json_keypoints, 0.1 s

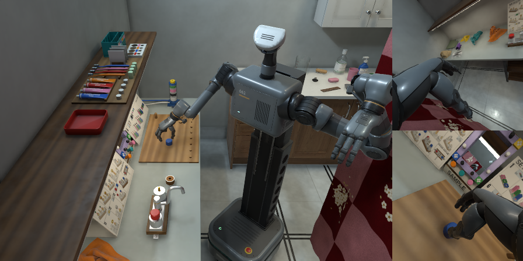R 251 -495 75, 1 1 -100, 85 -53 0, 54, tips 17 11 123, 27 82 125, 6 82 124, -13 40 67. L 265 441 545, 0 0 -100, -100 0 0, 96, tips 17 13 122, 29 -106 123, 6 -107 125, -18 -107 121. Base. Camera 1124 594 1158, -58 -56 -60, -69 72 0
{"right": {"points": [250.2, -495.6, 195.1, 219.8, -475.5, 75.0, 282.6, -514.4, 75.3], "thumb": [16.5, 11.3, 123.2], "index": [26.7, 81.6, 124.7], "middle": [5.6, 81.7, 124.2], "ring": [-13.1, 40.0, 66.6]}, "left": {"points": [265.3, 441.3, 665.0, 207.3, 440.9, 545.0, 323.3, 441.0, 545.0], "thumb": [16.9, 12.7, 121.9], "index": [29.1, -106.0, 123.5], "middle": [5.6, -106.9, 124.6], "ring": [-18.0, -107.0, 121.0]}, "base": [0.0, 0.0, 0.000]}

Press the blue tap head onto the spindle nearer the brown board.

{"right": {"points": [228.0, -502.2, 188.1, 198.1, -481.7, 67.9, 260.2, -521.6, 68.3], "thumb": [16.5, 10.8, 123.3], "index": [26.8, 81.4, 124.7], "middle": [5.6, 81.6, 124.2], "ring": [-13.3, 40.1, 65.8]}, "left": {"points": [265.7, 441.5, 665.0, 207.6, 441.0, 545.0, 323.6, 441.1, 545.0]}}
